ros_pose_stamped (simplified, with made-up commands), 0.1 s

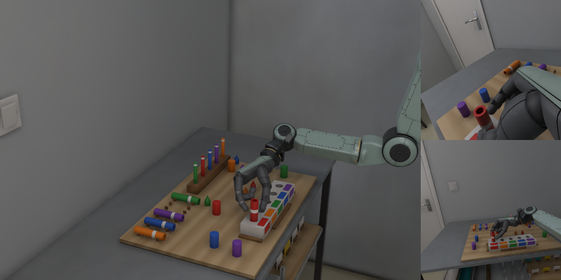R 437 370 95, -52 59 -62, 75 66 0, 16, tips 19 32 149, 20 81 151, 8 52 89, -14 49 79. Base. Camera -293 1582 899, 54 -74 -39, -81 -59 0
pose: {position: {x: 0.4368, y: 0.3702, z: 0.0952}, orientation: {x: -0.369, y: -0.821, z: -0.180, w: 0.397}}
gripper: {position: 0.0160}
thumb: {thumb_x: 0.0193, thumb_y: 0.0316, thumb_z: 0.1485}
index: {index_x: 0.0200, index_y: 0.0814, index_z: 0.1505}
middle: {middle_x: 0.0077, middle_y: 0.0520, middle_z: 0.0885}
ring: {ring_x: -0.0139, ring_y: 0.0489, ring_z: 0.0793}
base: {forward: 0.0000, left: 0.0000, turn_left: 0.000}

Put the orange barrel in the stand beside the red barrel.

pose: {position: {x: 0.4439, y: 0.3630, z: 0.1331}, orientation: {x: -0.365, y: -0.823, z: -0.178, w: 0.398}}
gripper: {position: 0.0162}
thumb: {thumb_x: 0.0194, thumb_y: 0.0314, thumb_z: 0.1486}
index: {index_x: 0.0198, index_y: 0.0810, index_z: 0.1505}
middle: {middle_x: 0.0078, middle_y: 0.0520, middle_z: 0.0899}
ring: {ring_x: -0.0139, ring_y: 0.0492, ring_z: 0.0792}
base: {forward: -0.0002, left: 0.0000, turn_left: 0.000}
